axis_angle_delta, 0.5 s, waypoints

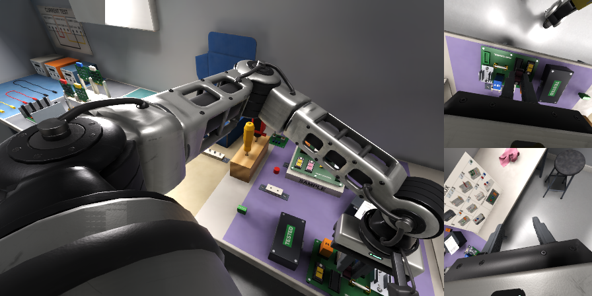R 368 -408 1246, 55 -23 -81, -37 -93 1, 60. L 379 64 909, 0 0 -100, -46 89 0, 15. Base. Head 57 40. Camera 86 71 1345, 42 64 -64, 84 -55 0

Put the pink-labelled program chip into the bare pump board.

right position: 0.0 0.0 0.0
left position: 0.0 0.0 -2.2; rotation: -0.06 0.01 1.00 0.3; gripper: 0.0
base: 0.0 0.0 0.0
